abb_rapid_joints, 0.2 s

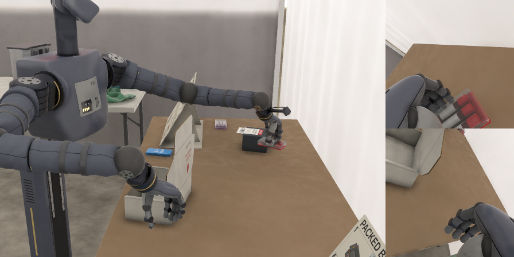R joints 79 66 -83 87 116 -64 -57, 539 -322 934, 0 1 -100, 34 94 1, 42, tips 15 18 124, 21 76 125, 4 75 125, -12 76 122, -28 78 109. L joints 62 38 -51 56 22 -90 84, 662 488 879, 1 2 -100, -24 -97 -2, 53, tips 16 -11 125, 21 -79 125, 4 -79 125, -13 -78 121, -28 -75 109. Torso joints 676. Base. Camera 976 -1200 1516, -35 88 -33, 93 37 1
T_ROB_R: MoveAbsJ [78.7,65.7,-82.9,86.7,116.4,-63.7,-57.3], vmax, fine, tool0;
T_ROB_R: g_MoveTo 42.0;
T_ROB_R: Set_thumb [14.5,18.4,124.3];
T_ROB_R: Set_index [21.2,75.6,125.4];
T_ROB_R: Set_middle [3.6,75.3,125.2];
T_ROB_R: Set_ring [-12.4,76.0,121.8];
T_ROB_R: Set_little [-27.9,77.5,109.1];
T_ROB_L: MoveAbsJ [61.8,38.4,-50.9,56.0,22.4,-89.8,83.9], vmax, fine, tool0;
T_ROB_L: g_MoveTo 53.0;
T_ROB_L: Set_thumb [15.6,-11.1,124.6];
T_ROB_L: Set_index [21.0,-79.3,125.4];
T_ROB_L: Set_middle [3.6,-78.9,125.5];
T_ROB_L: Set_ring [-12.6,-78.5,121.5];
T_ROB_L: Set_little [-27.8,-74.9,109.1];
Set_torso [676.1];
Set_base [0.0,0.0,0.0];

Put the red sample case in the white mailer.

T_ROB_R: g_MoveTo 42.2;
T_ROB_R: Set_thumb [14.7,19.1,124.6];
T_ROB_R: Set_index [21.2,75.5,125.4];
T_ROB_R: Set_ring [-12.4,76.3,121.8];
T_ROB_R: Set_little [-27.9,77.4,109.1];
T_ROB_L: MoveAbsJ [62.6,38.6,-50.7,56.6,22.7,-91.0,83.2], vmax, fine, tool0;
T_ROB_L: g_MoveTo 38.0;
T_ROB_L: Set_thumb [15.5,-30.2,122.6];
T_ROB_L: Set_index [20.9,-69.8,124.4];
T_ROB_L: Set_middle [3.8,-73.0,124.5];
T_ROB_L: Set_ring [-12.5,-76.1,121.2];
T_ROB_L: Set_little [-27.0,-75.5,109.1];
Set_base [-0.2,0.0,0.0];
